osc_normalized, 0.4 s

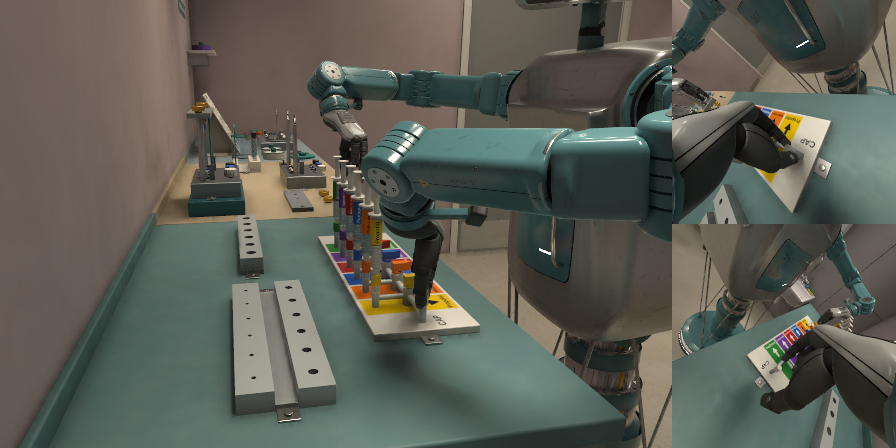R 421 -313 134, 0 0 -100, -35 94 0, 40, tips 15 9 125, 15 84 126, 7 44 74. L 388 174 53, 0 -1 -100, 41 91 0, 2, tips 15 -35 125, 15 -61 126, 6 -45 63. Base. Camera 573 833 335, -10 -96 -26, -99 10 0

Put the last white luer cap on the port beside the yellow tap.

[0.000, 0.000, 0.000, 0.000, 0.000, 0.000, 0.17, 0.000, 0.000, 0.000, 0.000, 0.000, 0.000, 0.000, 0.000, 0.000, 0.000, 0.000, 0.047, 0.000, 0.000, 0.000, 0.82, 0.004, 0.045, 0.002, -0.003, -0.044, 0.001, 0.000, 0.003, 0.013, 0.000, 0.000, 0.000]
